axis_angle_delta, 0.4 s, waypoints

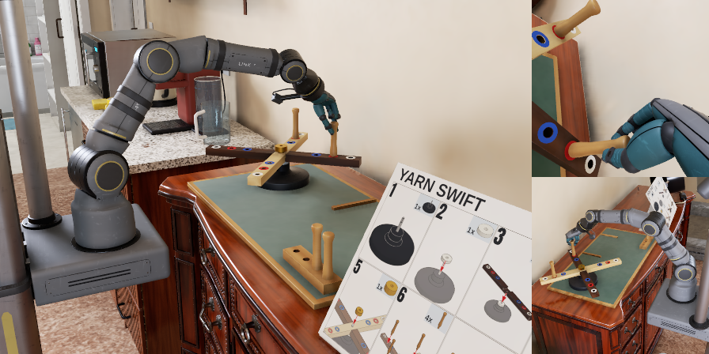R 650 25 166, 25 -25 -94, 84 54 8, 4, tips 14 28 105, 14 51 106, 6 38 53. Base. Camera -118 -1275 565, 38 86 -33, 91 -41 -2

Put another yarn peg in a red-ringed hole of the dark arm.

position: 0.0 0.0 -0.4; gripper: 0.0; thumb: 0.0 0.5 -0.1; index: 0.0 -0.5 -0.1; middle: 0.0 0.0 0.0
